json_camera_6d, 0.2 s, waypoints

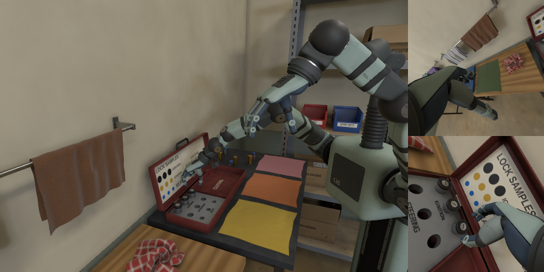R -50 210 1064, -1 95 31, -100 -1 0, 47, tips 13 9 105, 20 68 105, 5 69 106, -8 34 55. L 142 -13 507, 2 95 30, 99 -7 14, 81, tips 13 10 103, 18 -89 104, 3 -89 105, -11 -90 102. Base. Camera 616, -2 -95 -30
{"right": {"position": [-0.050, 0.210, 1.064], "rotation": [-0.006, 0.312, -0.950, -1.000, -0.014, 0.002], "gripper": 0.047, "thumb": [0.013, 0.009, 0.105], "index": [0.020, 0.068, 0.105], "middle": [0.005, 0.069, 0.106], "ring": [-0.008, 0.034, 0.055]}, "left": {"position": [0.142, -0.013, 0.507], "rotation": [-0.157, -0.298, 0.942, 0.987, -0.066, 0.143], "gripper": 0.081, "thumb": [0.013, 0.010, 0.103], "index": [0.018, -0.089, 0.104], "middle": [0.003, -0.089, 0.105], "ring": [-0.011, -0.090, 0.102]}, "base": [0.000, 0.000, 0.000]}

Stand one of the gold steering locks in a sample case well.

{"right": {"position": [-0.026, 0.186, 1.071], "rotation": [-0.033, 0.306, -0.951, -0.999, -0.012, 0.030], "gripper": 0.046, "thumb": [0.013, 0.009, 0.105], "index": [0.020, 0.068, 0.105], "middle": [0.005, 0.069, 0.106], "ring": [-0.008, 0.034, 0.055]}, "left": {"position": [0.142, -0.013, 0.507], "rotation": [-0.157, -0.298, 0.942, 0.987, -0.065, 0.144], "gripper": 0.081, "thumb": [0.013, 0.010, 0.103], "index": [0.018, -0.089, 0.104], "middle": [0.003, -0.089, 0.105], "ring": [-0.011, -0.090, 0.102]}, "base": [0.000, 0.000, 0.000]}
